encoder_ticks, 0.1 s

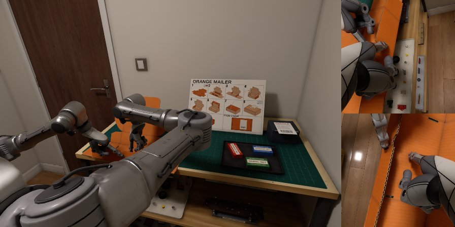R joints 78 36 -70 96 84 -92 11, 611 -82 902, -27 -56 -78, 35 70 -62, 0, tips 29 90 94, 32 159 99, 6 44 70, -10 41 63. L joints 50 43 -43 128 67 -95 24, 520 110 907, -17 24 -96, -54 79 29, 0, tips 29 -91 94, 25 -155 105, 5 -43 69, -11 -41 64. Torso joints 663. Base. Camera -43 -444 1419, 86 30 -41, 29 -95 -7
2935,2454,1253,3139,3005,1000,2168,0,29,90,94,32,159,99,6,44,70,-10,41,63,2616,2540,1560,3508,2809,963,2326,0,29,-91,94,25,-155,105,5,-43,69,-11,-41,64,663,0,0,2048

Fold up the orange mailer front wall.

2941,2437,1237,3120,3016,978,2152,0,29,90,94,37,162,93,6,43,69,-10,41,63,2660,2515,1535,3426,2825,938,2308,0,29,-91,94,20,-160,98,5,-43,69,-11,-41,64,663,0,0,2048
